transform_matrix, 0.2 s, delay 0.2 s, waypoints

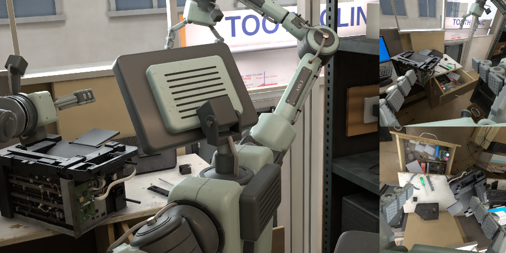R 332 -440 1225, 27 7 -96, 72 65 25, 116. L 368 68 1216, 28 -95 -13, -92 -30 26, 116. Camera -230 761 1399, 42 -87 -26, -91 -42 -6
right matrix: -0.640 0.718 0.272 0.332 0.757 0.650 0.065 -0.440 -0.130 0.248 -0.960 1.225; gripper: 0.116
left matrix: 0.285 -0.918 0.276 0.368 -0.049 -0.301 -0.952 0.068 0.957 0.257 -0.131 1.216; gripper: 0.116

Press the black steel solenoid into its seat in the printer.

right matrix: -0.014 0.911 0.412 0.376 1.000 0.002 0.030 -0.553 0.027 0.412 -0.911 1.183
left matrix: 0.285 -0.918 0.276 0.368 -0.050 -0.301 -0.952 0.068 0.957 0.258 -0.132 1.216
